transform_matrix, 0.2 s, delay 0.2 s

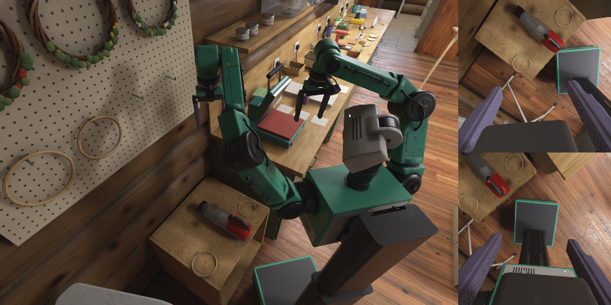R 329 37 809, 0 0 -100, 0 -100 0, 80. L 368 385 808, 0 0 -100, 0 -100 0, 80. Camera -303 459 1320, 70 -14 -70, -20 -98 0
right matrix: 1.000 0.000 -0.001 0.329 0.000 -1.000 0.000 0.037 -0.001 0.000 -1.000 0.809; gripper: 0.080
left matrix: 1.000 0.000 -0.002 0.368 0.000 -1.000 -0.003 0.385 -0.002 0.003 -1.000 0.808; gripper: 0.080

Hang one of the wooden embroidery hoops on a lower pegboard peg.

right matrix: 1.000 0.000 0.000 0.329 0.000 -1.000 0.001 0.037 0.000 -0.001 -1.000 0.771
left matrix: 1.000 0.000 -0.002 0.368 0.000 -1.000 -0.002 0.385 -0.002 0.002 -1.000 0.770
